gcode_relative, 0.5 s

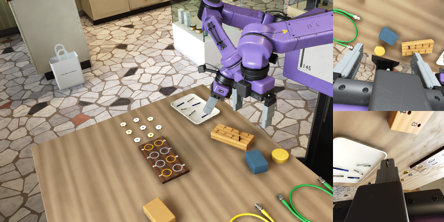R 502 -197 75, 42 -21 -88, 67 73 14, 2. L 568 68 236, 0 0 -100, 0 -100 0, 94. Camera 1116 541 778, -41 -70 -59, -81 57 -10

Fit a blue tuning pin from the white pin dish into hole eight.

T1 G91 G1 X10.5 Y20.2 Z10.4 A13.4 B13.3 C-5.7 S0.0
